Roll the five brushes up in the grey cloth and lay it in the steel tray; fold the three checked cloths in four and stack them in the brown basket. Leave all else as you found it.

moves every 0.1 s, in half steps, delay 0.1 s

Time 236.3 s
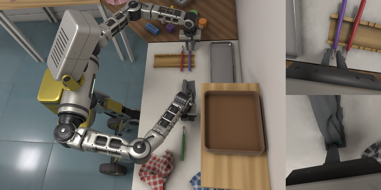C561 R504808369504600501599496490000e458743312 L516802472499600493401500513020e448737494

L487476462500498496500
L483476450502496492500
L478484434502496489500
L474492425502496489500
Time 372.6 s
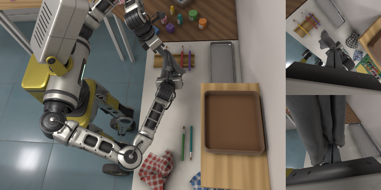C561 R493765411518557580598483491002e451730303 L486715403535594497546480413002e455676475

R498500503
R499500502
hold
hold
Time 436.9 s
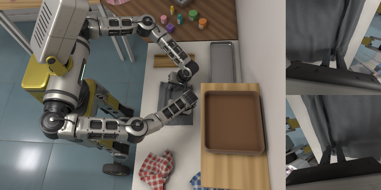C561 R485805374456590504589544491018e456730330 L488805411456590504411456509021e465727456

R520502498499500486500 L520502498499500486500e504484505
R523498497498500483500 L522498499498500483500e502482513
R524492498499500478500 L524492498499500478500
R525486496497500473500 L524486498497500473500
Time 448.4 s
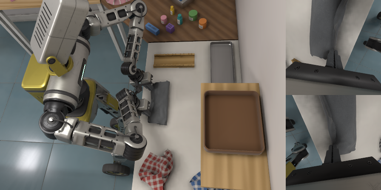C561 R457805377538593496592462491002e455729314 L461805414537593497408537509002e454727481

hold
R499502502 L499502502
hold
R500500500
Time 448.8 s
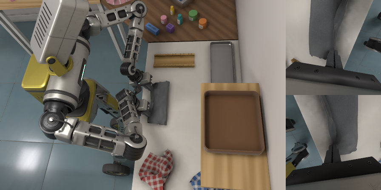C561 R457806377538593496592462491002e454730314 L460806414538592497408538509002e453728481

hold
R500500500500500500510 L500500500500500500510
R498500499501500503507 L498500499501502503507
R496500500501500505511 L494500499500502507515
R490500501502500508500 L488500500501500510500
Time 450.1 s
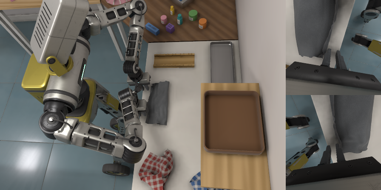C561 R449805377516599499598484490017e454729311 L452805415515599498402516510017e454725482

R494468494502500513503 L494468499502492513507
R500474488502500508500 L501476494501486510500
R504484481500500504500 L507486488499478506506
R507492476 L508492486498470503500
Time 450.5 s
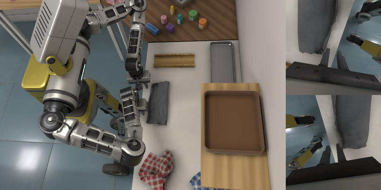C561 R448799375508600500599492490020e454725307 L451799414507600499400507502030e455721482

R509496473 L508496486497468501506
R510498471 L511498485498466499500e507506488
R509496473500500500503 L511498485498466499505e508504486
R509496473 L512496484497466501500
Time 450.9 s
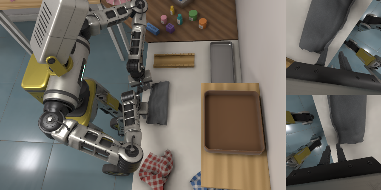C561 R450798370508600499599492490020e453723302 L454798411507600500403506477041e456723480

R510496471 L511496485497466501506
R509498473 L511498485498468499500
R509498473 L509498484498468499506
R510496471 L511498485497466501500
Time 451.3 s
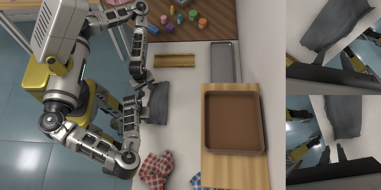C561 R452797364508600500599492490023e450721296 L456797407507600500412506453053e457724478

R510496471 L511498485497466501505
R511496474500500500503 L509498484497468501500
R511496474 L512496484498468499506
R509496473 L513496486498466499500
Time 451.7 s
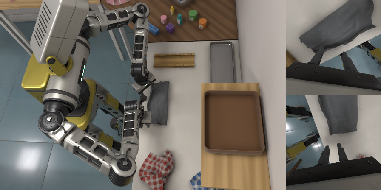C561 R454796357508600500599492490026e447718289 L459797404507600500429505430064e458727474

R507498472 L511498485497466501506
R509498473 L509498484497466501500e505504487
R510496471499500497500 L511498485498468499506
R510496471499500497503 L511496485498468499500
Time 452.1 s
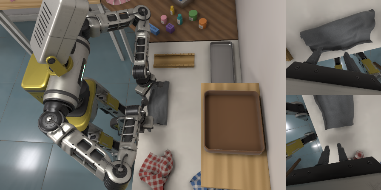C561 R456795352508600500599492490026e444717285 L461796401507600500446503416076e459729472

R509496473 L511496485497466501505
R511496474e488484481 L512498484497466501500
R509496473 L509498484497468501506
R509496473 L509498484498468499500
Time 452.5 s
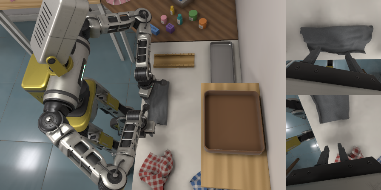C561 R458794345509600499599491490029e440713279 L463795397506600500472501404087e459731469

R508498475 L510498487498470499500
R507498481 L508498491498478499500
R504498489 L504498493497486501500
hold
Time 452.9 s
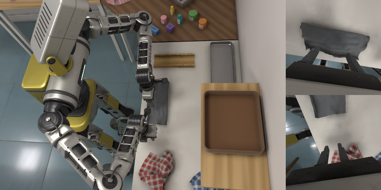C561 R460794341509600499599491490029e438712276 L465795395507600500488500401087e460733467

R501500498
hold
hold
L504504500
L511510502
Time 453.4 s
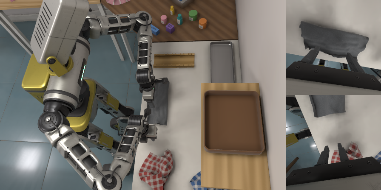C561 R460794340509600499599491490029e437712276 L465795394507600499490500401087e460733467

L516518500
L520522498
L520524498501500498500
L516522500e501500494
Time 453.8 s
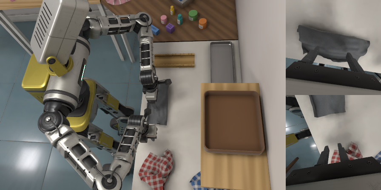C561 R460794340509600499599491490029e437712276 L469799394507600499490500401087e459734466

L509520501
L504518500
L501514498
L500508500
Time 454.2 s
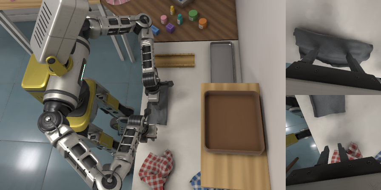C561 R460794340509600499599491490029e437712276 L470803394507600500490500401087e459735465

L500504500
hold
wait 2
L500502500
hold
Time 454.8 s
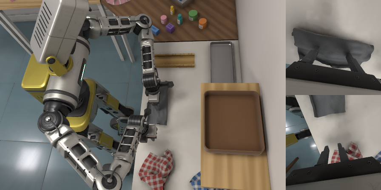C561 R460794340509600499599491490029e437712276 L470804394507600500490500401087e459735465

L500504500
L502504501
L507504500
L514504499
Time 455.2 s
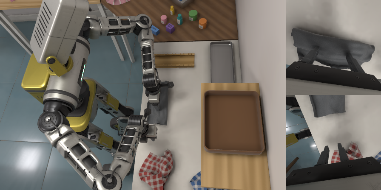C561 R460794340509600499599491490029e437712276 L471805394507600500490500401087e459736465

L517504498
L518504497
L518504497
L519502499
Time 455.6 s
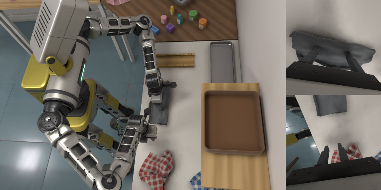C561 R460794340509600499599491490029e437712276 L474805394507600499490500401087e459735464

L519502499
L519502499
L517502498
L519502499
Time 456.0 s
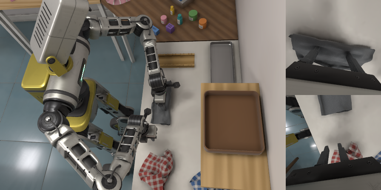C561 R460794340509600499599491490029e437712276 L478805393507600499490500401087e460735463

L519502499
L517502498
L517502498
L517502498
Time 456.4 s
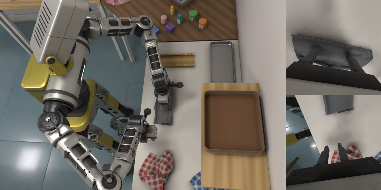C561 R460794340509600499599491490029e437712276 L482805393507600499490500401087e460735462

L517502498
L517502498
L517502498
L517502498
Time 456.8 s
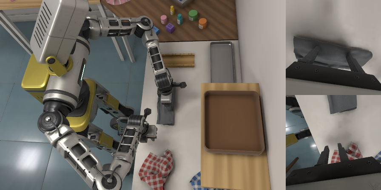C561 R460794340509600499599491490029e437712276 L486805393507600499490500401087e461735461

L519502499
L517502498
L510502499
hold
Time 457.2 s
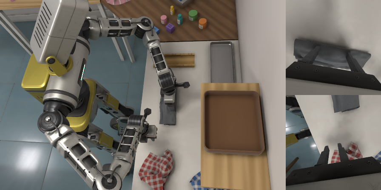C561 R460794340509600499599491490029e437712276 L489805392507600499490500401087e461734459

hold
hold
hold
hold
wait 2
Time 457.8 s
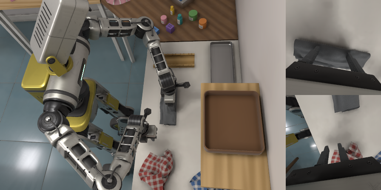C561 R460794340509600499599491490029e437712276 L489805392507600499490500401087e462734459

hold
L500504500
hold
L502504501
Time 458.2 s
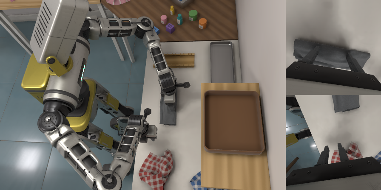C561 R460794340509600499599491490029e437712276 L489805392507600499490500401087e462734459

L507502500
L512502500
L514504499
L514504499
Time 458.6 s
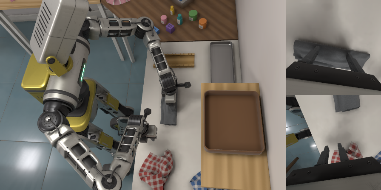C561 R460794340509600499599491490029e437712276 L491805392507600499490500401087e462734459

L513502498
L512502500
L507502500
hold
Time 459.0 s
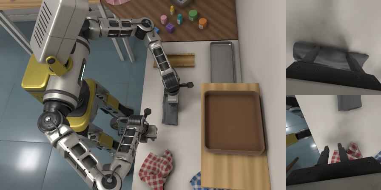C561 R460794340509600499599491490029e437712276 L494805392507600499490500401087e462734457

hold
hold
R502500501 L500498500
L500494500
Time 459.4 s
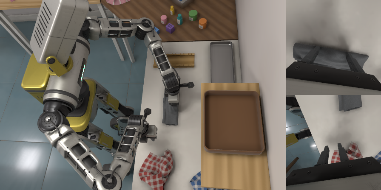C561 R460794340509600499599491490029e438712276 L494805392507600499490500401087e462734457

R503500502 L500488500
R504500505 L499482502
R507500508 L500478504500506500500
R510500511500500500507 L500480507502512501500
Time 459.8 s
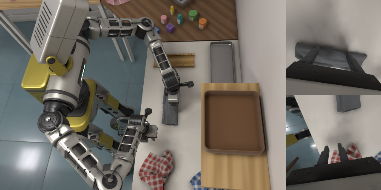C561 R460794341509600499599491490029e438712277 L494803392507600499490500401087e462733458

R514502513 L500484512502518501500
R515502514501500503506 L498488515502524501500
R516502516 L496494519502528501500
R518502517501500503505 L497498521502532501503
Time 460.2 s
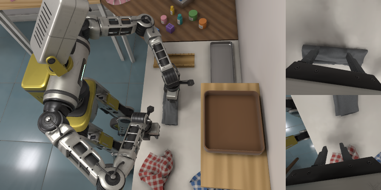C561 R463794343508600499599492490040e440713279 L493799395507600500477501403087e463731460

R518504517 L497498521501534503500
R518504517499500502505 L497498521501534503500
R518502517 L497498521502534501500
R518502517502500501506 L499500522502534501500
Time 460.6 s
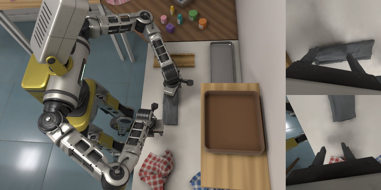C561 R467795347506600499599494490050e444713283 L493799399505600499453501412090e462729465

R516502516502500501500 L497500521502534501500
R519504516499500502505 L497500521502534501500e498484520
R518504517499500502500 L497498521501534503500
R518502517501500503505 L499498522501534503500
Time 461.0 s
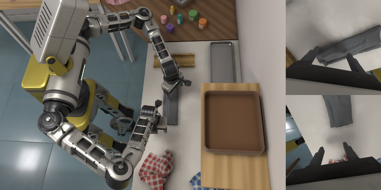C561 R471795351505600499599495490061e447714287 L492798404504600499432502427090e461727469

R518502517 L496500523502534501500
R518502517502500501505 L496500523502534501500
R518502517 L497498521502534501500
R518504517499500502505 L497498521502534501500
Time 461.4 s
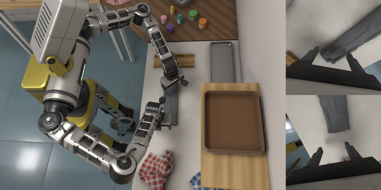C561 R475796355504600500599497490071e449715291 L491798409503600499415502447090e460725473

R518504517 L498498524502534501500
R518502517501500503505 L498500524502534501500
R519502516 L497500521502534501500
R518504517501500503505 L497500521501534503500
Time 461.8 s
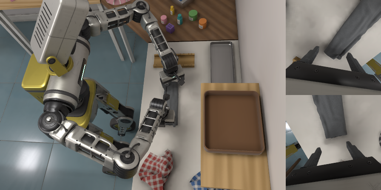C561 R479796359502600500600498490081e452717296 L491798414502600499404502471090e458724476

R518504517e510500522 L497498521501534503500
R516502516500500500504e510496522 L497498521502532501500
R514500513500500500500 L497500517502528501500
R513502510 L499500513502522501500
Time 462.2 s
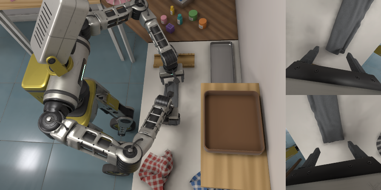C561 R482797362500600500600500490090e454717301 L490798418500600500400500496090e457722479

R509502508 L498500511500514500500
R506500506 L499500506500508500500
L501500503500504500500
hold
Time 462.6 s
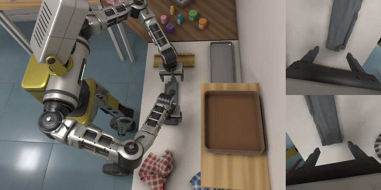C561 R484797364500600500600500490090e455717303 L490798421500600500400500509090e456721481

hold
hold
R500502500 L500502500
R500506500 L500504500
R500510500 L500508500
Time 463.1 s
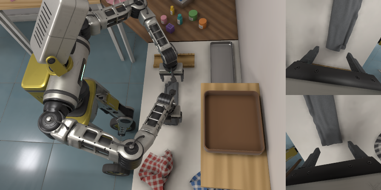C561 R484798364500600500600500490090e454718303 L490798421500600500400500509090e456722481

R502512501499500502503 L500512500500500500503
R502516501 L500518500
R500520500 L500520500
R500522500 L500520500
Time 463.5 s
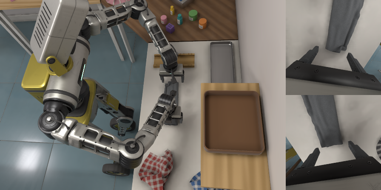C561 R485801364499600500600500490093e455719304 L490801421500600500400500509093e456723480

R502522501500500500503 L500520500500500500504
R503522502 L500522500
R502520501 L501520498
R500516500 L501516498
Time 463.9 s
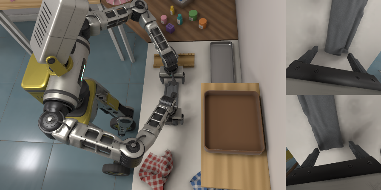C561 R485806364499600500600501490096e454722306 L490806421500600500400500509097e456725479

R501514498 L500514500
R502510501 L500510500
R502506501 L500506500
hold
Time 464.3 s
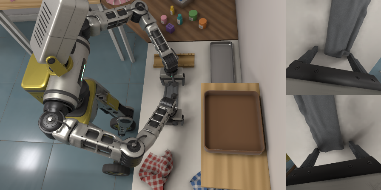C561 R485808364499600500600501490096e454724307 L490808421500600500400500509097e456726478

hold
R500500500
hold
R500500500500500500497 L502500501500500500497
hold
L500500500500500500497
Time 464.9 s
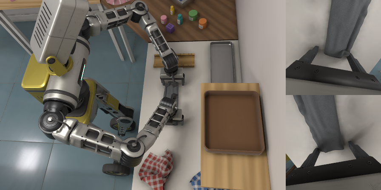C561 R485808364499600500600501490093e454724307 L490808421500600500400500509094e456727478

R500500500500500500497
L500500500500500500497
R500500500500500500497
L500500500500500500497
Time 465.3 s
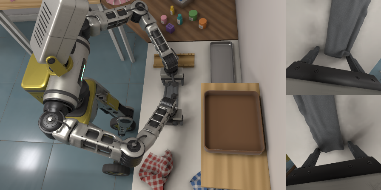C561 R485808364499600500600501490087e454724307 L490808421500600500400500509088e456727478

R500500500500500500497
hold
hold
R500500500500500500497 L500500500500500500497
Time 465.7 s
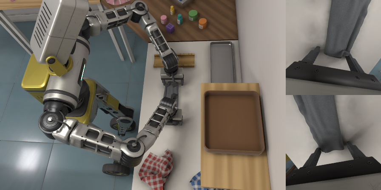C561 R485808364499600500600501490084e454724307 L490808421500600500400500509085e456727478

L500500500500500500496
R500500500500500500497 L500500500500500500497
hold
R500500500501500498497 L500500500500500500497
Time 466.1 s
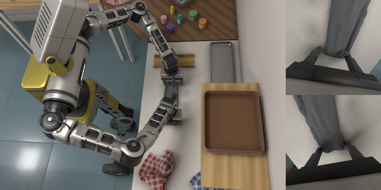C561 R485808364499600500600501490078e454724307 L490808421500600500400500509079e456727478

hold
R500502500500500500497 L500500500500500500497
hold
R500500500500500500497 L500500500500500500497
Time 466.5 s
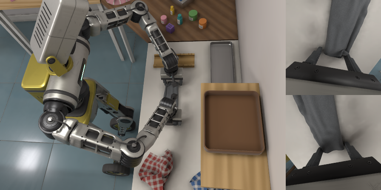C561 R485809364500600500600500490072e454724306 L490808421500600500400500509073e456727478

hold
R500500500500500500497 L500500500500500500497
hold
R500500500500500500497 L500500500500500500497
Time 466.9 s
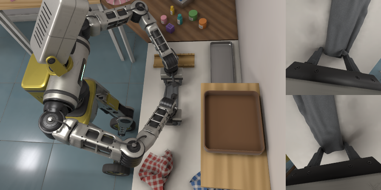C561 R485809364500600500600500490066e454724306 L490808421500600500400500509067e456727478

hold
R500500500500500500497 L500500500500500500497
hold
R500500500500500500497 L500500500500500500497
